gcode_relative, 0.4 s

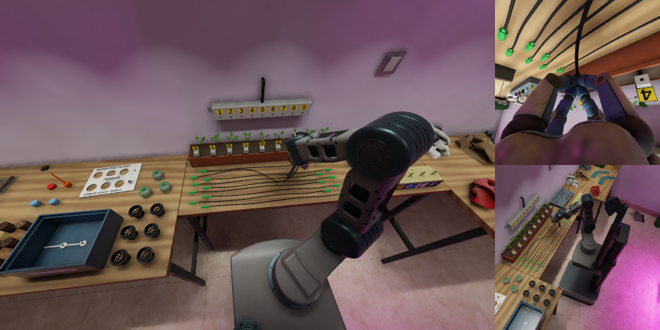R 510 -186 130, 45 -42 -79, 89 14 43, 0, tips 0 -12 160, 14 0 160, 0 6 157, -9 0 158. Base. Head -8 50. Camera 16 152 725, 64 -9 -77, -14 -99 0

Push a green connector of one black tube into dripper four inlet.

G91 G1 X-3.2 Y39.2 Z7.6 A0.3 B0.6 C16.1 S0.0
